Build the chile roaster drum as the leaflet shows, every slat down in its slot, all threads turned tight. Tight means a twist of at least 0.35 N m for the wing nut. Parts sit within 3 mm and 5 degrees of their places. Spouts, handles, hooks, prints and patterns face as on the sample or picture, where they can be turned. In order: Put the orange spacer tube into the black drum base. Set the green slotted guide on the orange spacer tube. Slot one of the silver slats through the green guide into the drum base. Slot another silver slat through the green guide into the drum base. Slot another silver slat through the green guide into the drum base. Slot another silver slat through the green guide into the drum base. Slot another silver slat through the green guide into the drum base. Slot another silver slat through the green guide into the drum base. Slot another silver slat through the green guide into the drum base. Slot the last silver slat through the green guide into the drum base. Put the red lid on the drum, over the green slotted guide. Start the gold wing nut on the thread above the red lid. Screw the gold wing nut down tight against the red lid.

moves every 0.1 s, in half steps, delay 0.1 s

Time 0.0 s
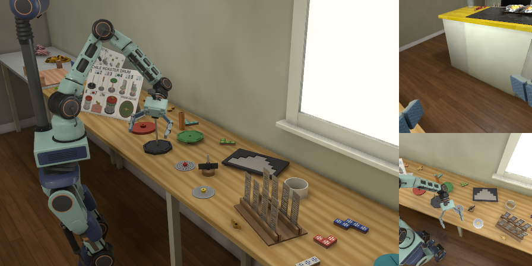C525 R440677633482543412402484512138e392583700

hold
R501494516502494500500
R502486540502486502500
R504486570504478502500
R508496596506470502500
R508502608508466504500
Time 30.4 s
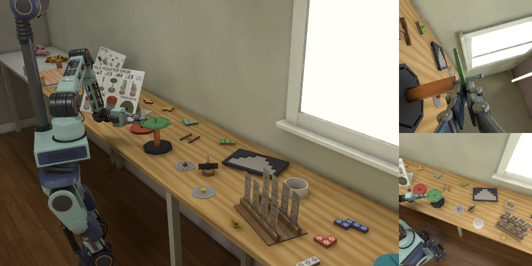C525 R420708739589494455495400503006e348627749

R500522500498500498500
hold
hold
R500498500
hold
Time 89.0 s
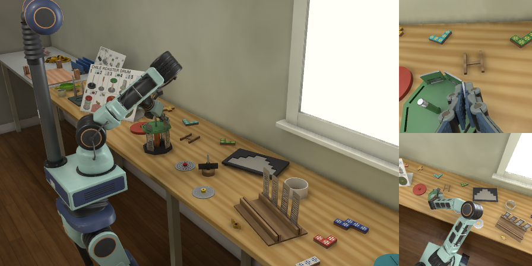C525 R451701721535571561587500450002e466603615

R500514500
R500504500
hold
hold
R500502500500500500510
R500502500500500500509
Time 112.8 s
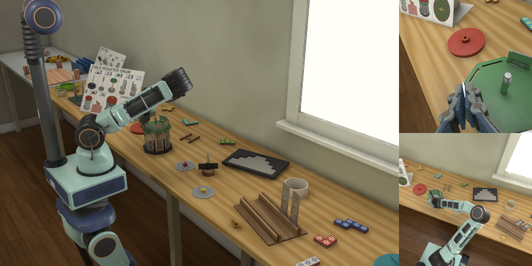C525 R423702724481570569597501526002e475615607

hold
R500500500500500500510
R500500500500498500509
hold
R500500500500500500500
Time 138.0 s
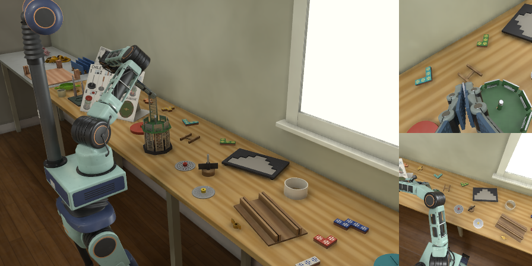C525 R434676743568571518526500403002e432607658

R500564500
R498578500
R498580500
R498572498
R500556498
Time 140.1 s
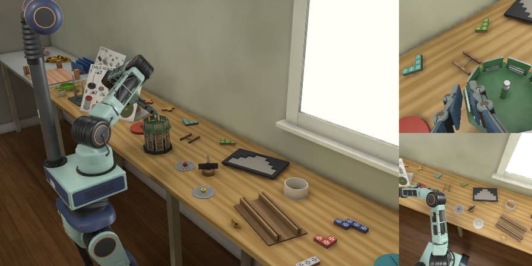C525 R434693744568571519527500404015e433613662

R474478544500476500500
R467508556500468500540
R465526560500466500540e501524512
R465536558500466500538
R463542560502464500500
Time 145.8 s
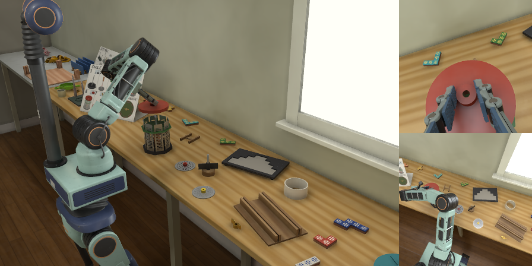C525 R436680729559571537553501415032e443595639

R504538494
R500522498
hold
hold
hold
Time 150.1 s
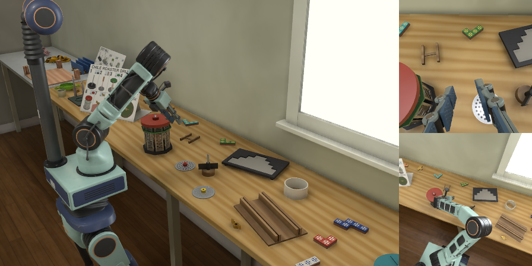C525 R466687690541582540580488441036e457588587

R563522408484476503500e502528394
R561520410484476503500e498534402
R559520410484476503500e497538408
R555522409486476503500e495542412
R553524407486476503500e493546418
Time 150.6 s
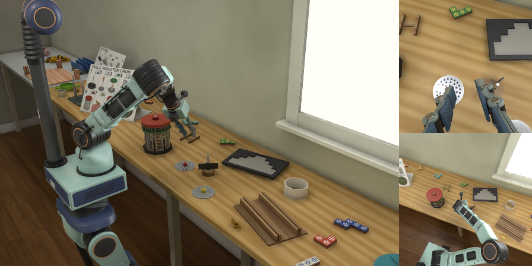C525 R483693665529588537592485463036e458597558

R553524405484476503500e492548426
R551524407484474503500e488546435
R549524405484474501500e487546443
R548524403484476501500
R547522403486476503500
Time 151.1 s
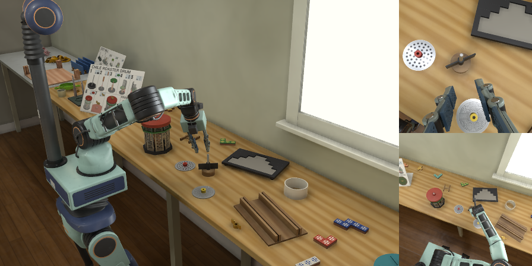C525 R498700636518594530598485490036e454613535

R545524403486476503500
R542526401484476503500
R540526400484476503500e490530473
R540524402484476501500e491530475
R538524400484476501500
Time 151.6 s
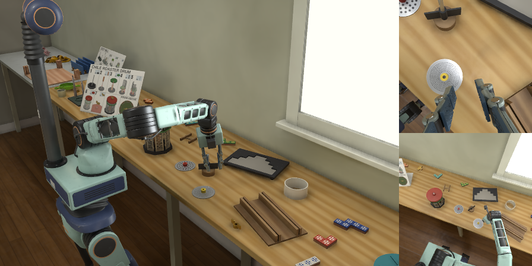C525 R509706609508597521598488515036e450622526

R538526402486476503500
R538528400486476503500
R536528398484476503500
R534528400484476501500e502522492
R533530404486476501500
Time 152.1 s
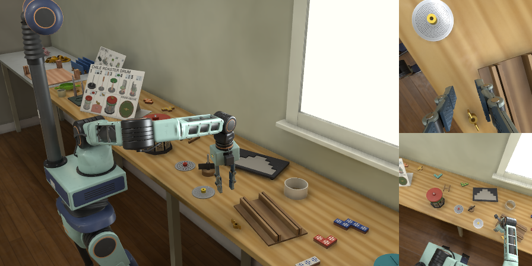C525 R519714581502600510592495538036e449628522

R531534406486478501500
R526534426488484501500
R517530451492488500500
R509518477
R504506492498498500500
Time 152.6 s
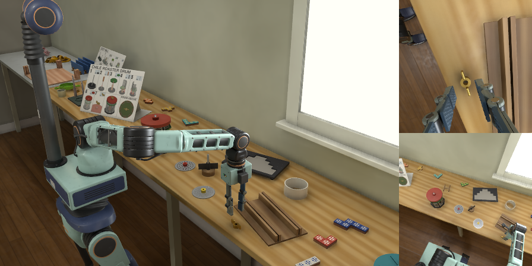C525 R526722562499600501585500552036e450632521

hold
R500498502
hold
hold
hold
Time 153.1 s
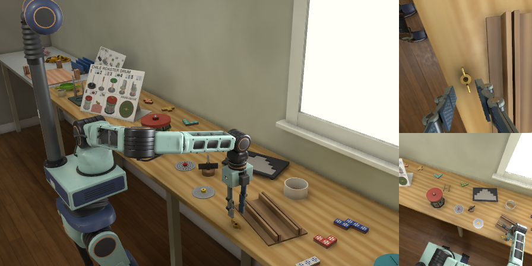C525 R526723561499600501585500553036e450633522

R500500502
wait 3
R498518502500498500500
R498538502500496500500
R498550502e504528496
R500550500e504530496
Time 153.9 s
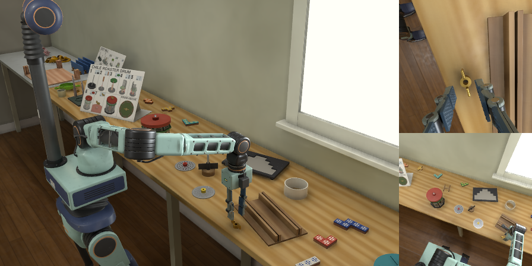C525 R526728562499600500584500555036e451636521

R500542500e504524498
R500530500e504516500
R498516500e502508500
R500504500e498502498
hold
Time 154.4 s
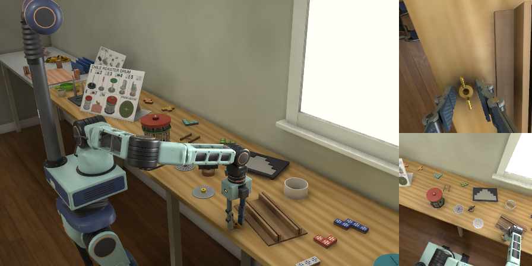C525 R525736562499600501584500555036e452640521

hold
R500500500500500500464
hold
hold
hold
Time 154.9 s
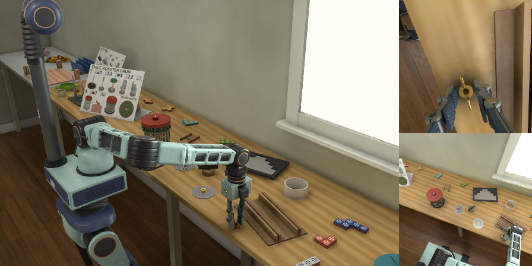C525 R526736562499600501584500555022e452640521

hold
hold
R500496500
R498478502500498500500
R494456508
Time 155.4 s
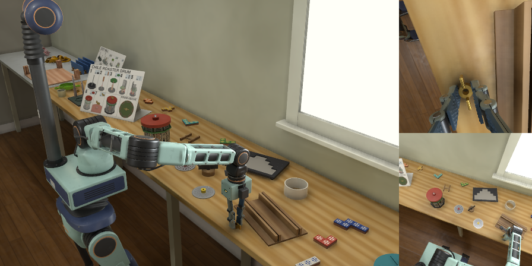C525 R526736562499600501584500555021e452640521

R482442533500494500500
R467442560500488500500
R458448579500484500500e501466512
R455456585500482502500e507474516
R453462589500480502500e513474521
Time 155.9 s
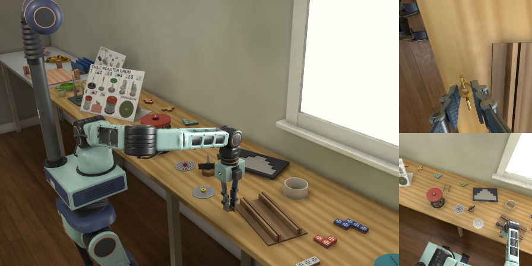C525 R519722574500600500579500562021e451631523

R451464591500480502500e515474523
R451468593500482502500e520478527
R451470593502482502500e522480531
R451470593502480500500e524480535
R451472591500480500500e528484538
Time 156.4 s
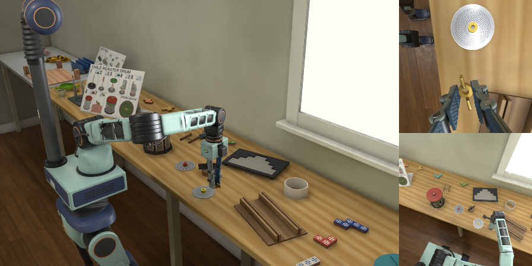C525 R506713599500600500566500575021e455623530

R451474591500482502500
R451474591502482502500
R449476593502480502500
R451476593502480500500
R451476593500482500500e534490566
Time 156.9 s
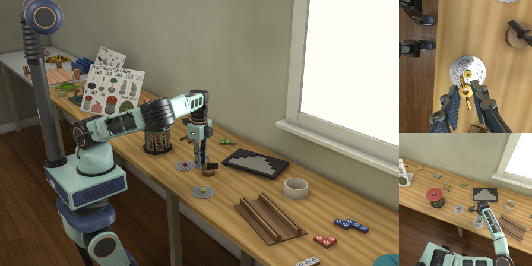C525 R491704627500600500550500587021e465617547

R449476593500482502500
R449478593502480502500
R451478593502480500500
R451478593502480500500e525492583
R449478595500480500500e523496587
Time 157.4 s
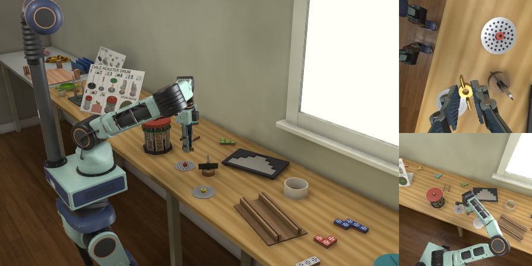C525 R478698652500600500533500594021e474614568

R449478595500482500500e517496591
R449478595502482500500
R449478593502480502500
R449480593502480502500
R451480593502482500500
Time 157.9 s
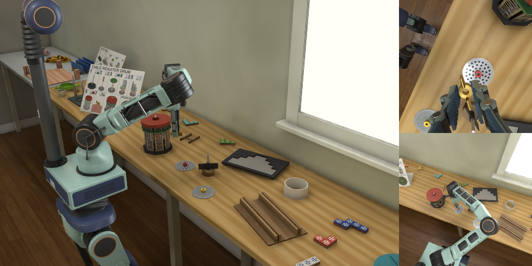C525 R464692678499600499515501599021e476613595

R451480593502482500500e489506595
R449480595502480500500e484510597
R449484595502480500500e478510597
R449484593502480500500e471510596
R451484591502480500500e465512594
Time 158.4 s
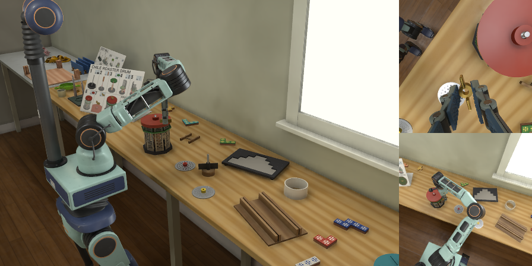C525 R452688702499600499498501600021e472614617

R451488593502480500500e457514593
R453492589502482498500e455516587
R462502570502486498500
R475508548502484500500
R489508523502452500500
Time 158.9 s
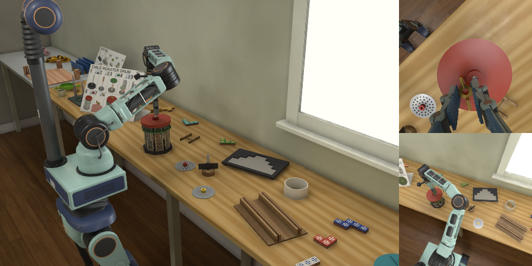C525 R439685725499600498481501598021e461618641

R498502506502416500500
R500500498500400500500
R502500498500396500500
R502500500500396500500
R502500500500396500500
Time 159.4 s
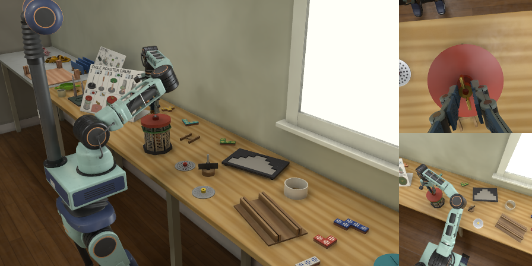C525 R438686728500600500414500552021e461623644

R500500500498398500500e504524506
R500500500500406500500
R500500500500440500500
R502498498500480500500
R500500500500496500500
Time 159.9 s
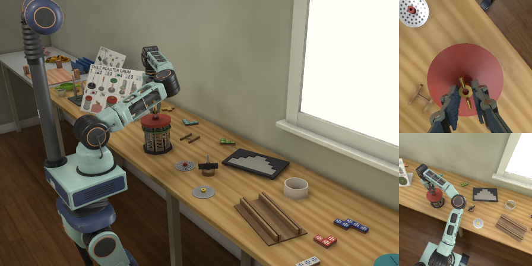C525 R438686728500600499402500481021e462627645

hold
hold
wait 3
R500502500
R500506500
R500508500
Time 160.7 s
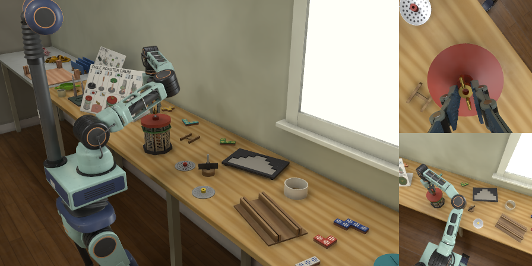C525 R438687728500600499402500479021e462627645

R500510500
R500510500
R500508500
R500508500
R500508500
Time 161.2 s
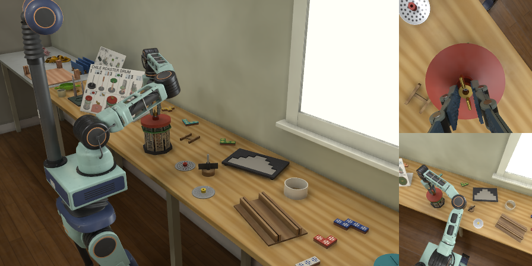C525 R438689728500600499402500479021e463628645

R500500500
hold
hold
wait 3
R500500502500542500500
R498500502500586500500
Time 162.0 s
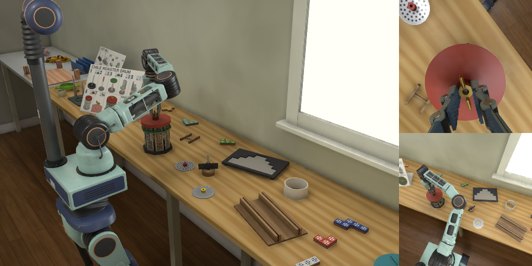C525 R438690728500600499401500483021e463628645

R498500502500602500500
R500500502500604500500
R500500502500604500500e496488498
R500500502500602500500
R500500502500604500500
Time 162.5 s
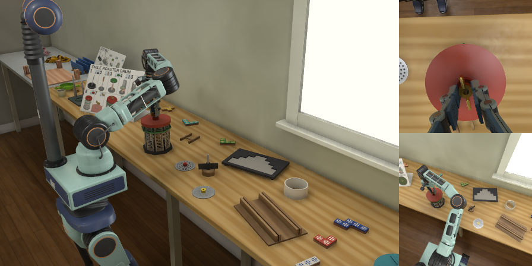C525 R438690728499600499430500571021e461624644

R500500502500604500500
R500498502500604500500
R500498502500606500500
R500498502500604498500e492484500
R500498502500602498500
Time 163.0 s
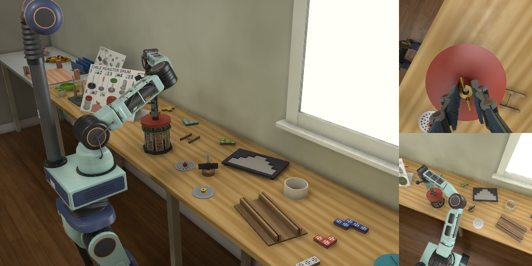C525 R438690729499600499530501595021e459618644

R500498502500602500500
R500498502500604500500
R500498502500602500500
R500498502500604500500
R500498500500604500500
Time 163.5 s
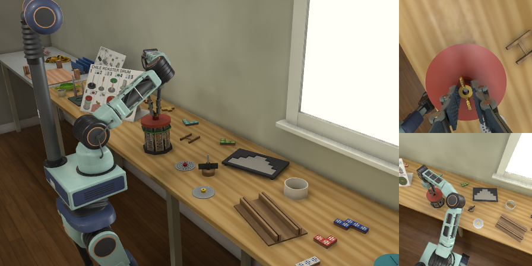C525 R438690729499600500593501537021e456613643

R500498500500602500500
R500498500500604500500
R500498500500602500500e484482501
R500498500500602498500
R500498500500604500500
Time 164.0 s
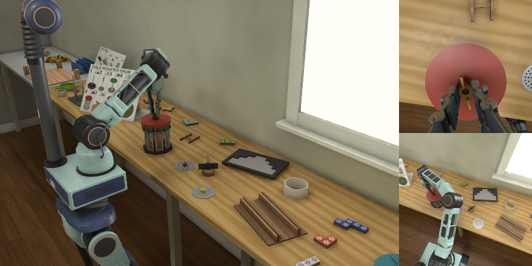C525 R438690729500600499577500436021e451606643

R500498500500604500500
R500496500500604498500
R500496500500602498500
R500496500500604500500
R500496500500602500500
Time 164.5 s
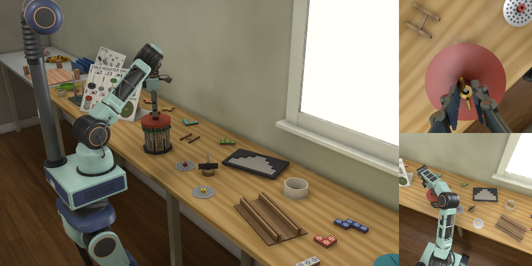C525 R438690728500600499489499401021e445600643

R500496500500604498500
R500496500500604498500e480486503
R500496500500604500500
R500496500500604500500
R500496500500596500500
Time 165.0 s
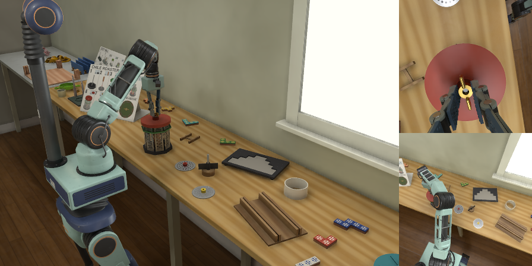C525 R438690728500600499411499454021e439596644

R500496500500560500500
hold
R500496500500504500500
hold
hold
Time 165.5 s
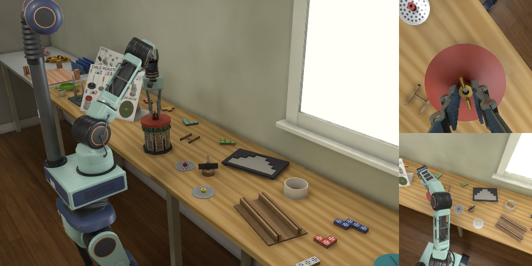C525 R438690728500600499402499479021e437595645

R500500500
hold
hold
hold
R500500500500500500516
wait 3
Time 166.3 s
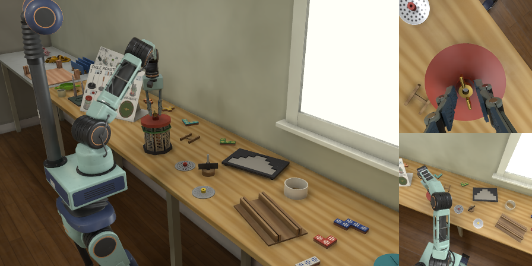C525 R438690728500600499402500480038e437595645

R500500498500498500525
R500498500500464500500
R500496502500422500500
R500498500500400500500
R500502500500398500500
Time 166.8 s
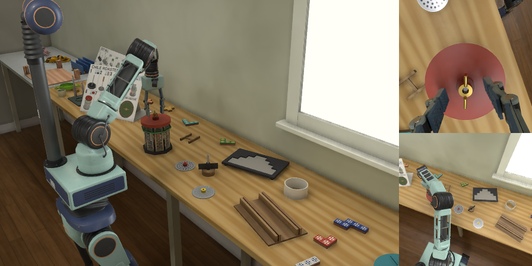C525 R438690728500600499417499444063e439596644

R500502500500398500500
R502500500500396500500
R500500500500396500500
R500500502500396500500
R500502500498398500500
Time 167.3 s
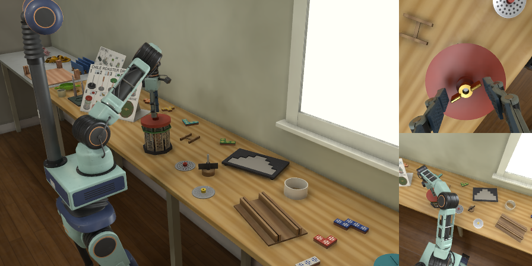C525 R438690729500600500511500401063e446601643

R500502500498396500500
R500500500500396500500
R500500502500398502500e526528499
R500500500500398500500
R500502502500398500500
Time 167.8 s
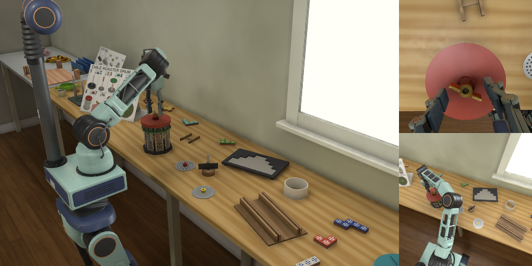C525 R438690729500600499583500445063e451606643

R498500500500396500500
R500500500500396500500
R500502500500396500500
R500500500500398500500
R498500498498398500500
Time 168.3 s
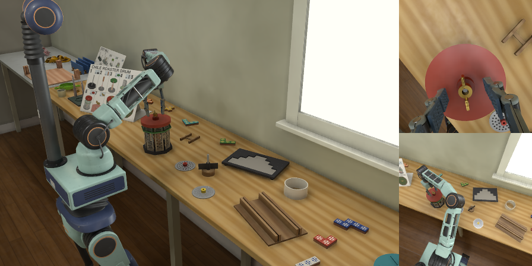C525 R438690729500600500592500539063e456612643

R498500500500396500500
R500502500500396500500e514528503
R500500500500396500500
R500502500498396500500
R500500500498398500500
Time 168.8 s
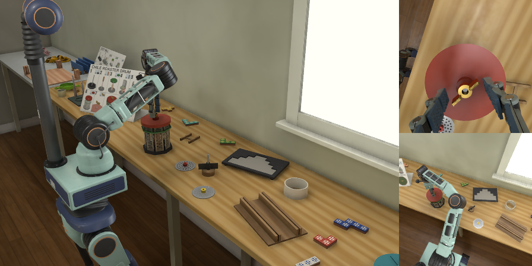C525 R438690729500600499508501600063e459619644

R500500500500398500500
R500500498500396500500
R500502498500396500500
R500502500500396500500e510526503
R500500500498396500500
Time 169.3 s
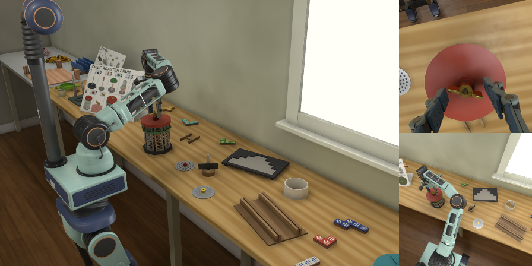C525 R438690729500600500428500570063e461623644

R500500500498396500500
R500500500500396500500
R502500500500398500500
R502500500500432500500
R498500500500474500500
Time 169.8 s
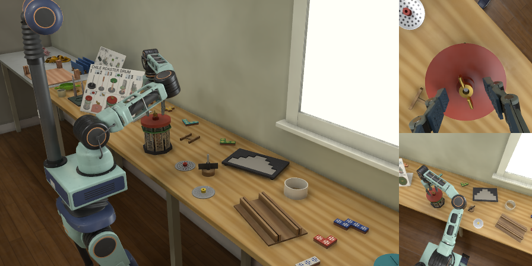C525 R438690728500600499402500482063e463628645

R498500500
R500500500500502500460
R500500500500502500460
R500500500500500500460
R500500500500500500460
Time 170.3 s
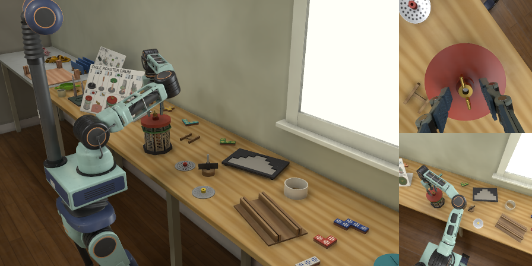C525 R438690728500600500403500477037e463628645

R500500500500500500463
hold
hold
hold
R500500500500502500500
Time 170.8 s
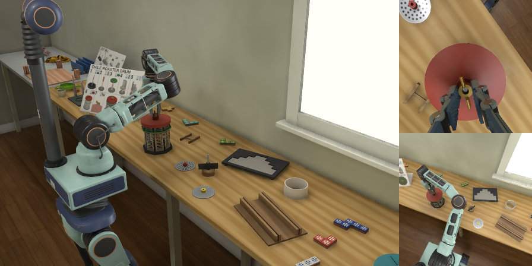C525 R438690729500600500403500477022e463628645

R500500500500536500500
R500500500500578500500e498494500
R500500500500598500500
R500500500500602500500
R500500500500604500500
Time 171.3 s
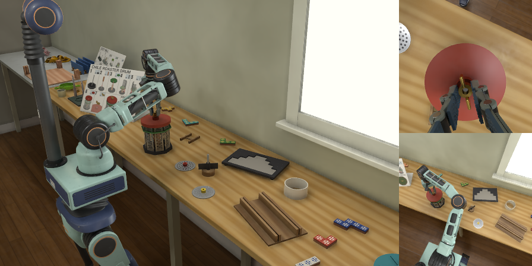C525 R438690729500600499406500534021e462627645

R498500500500604500500
R498500500500604500500e496488498
R498500500500602500500
R498500500500602500500
R498500500500604500500
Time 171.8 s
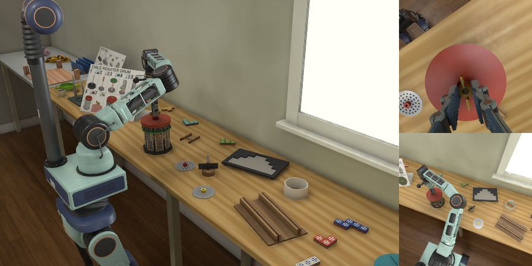C525 R438690729500600499476501597021e461622644

R498500502500604500500
R498500502500604500500
R500500502500604500500e492484498
R500500502500602498500
R500500502500604498500
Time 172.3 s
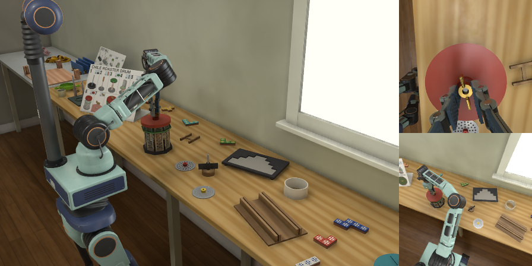C525 R438690729499600499568501574021e458616644

R500500502500606500500
R500500502500604500500
R500500502500602498500
R500500502500604498500
R500500502500604498500e486482499
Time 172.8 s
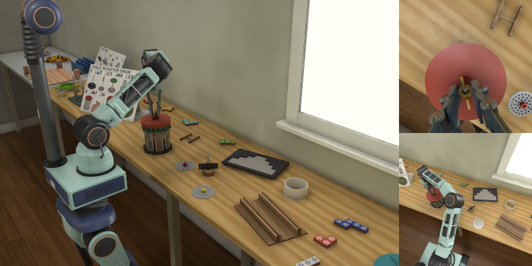C525 R438690729499600499597500474021e453609643

R500500502500604498500
R500500502500604498500
R500500500500602498500
R500500500500604498500
R500500500500604498500
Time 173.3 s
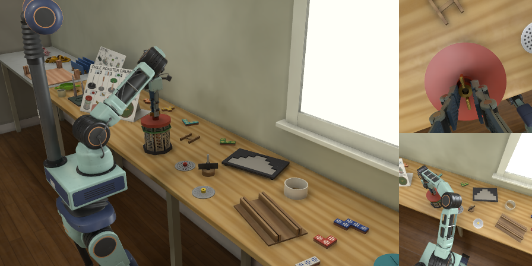C525 R438690728499600500532500405021e449603643

R500500500500604498500
R500500500500602500500
R500500500500604500500
R500500500498602500500
R500500500498604500500
